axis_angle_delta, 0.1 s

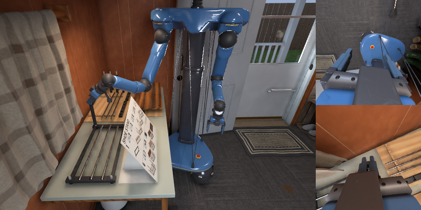R 522 -579 999, 3 -69 -72, -100 -4 0, 10. L 232 231 713, 0 0 -100, 10 -100 0, 94. Base. Camera 1357 120 1549, -83 -24 -50, -28 96 -1

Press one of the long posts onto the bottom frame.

right position: 0.0 0.0 -1.1; rotation: 0.36 0.83 0.42 0.7; gripper: 0.0
left position: 0.0 0.0 0.0
base: 0.0 0.0 0.0
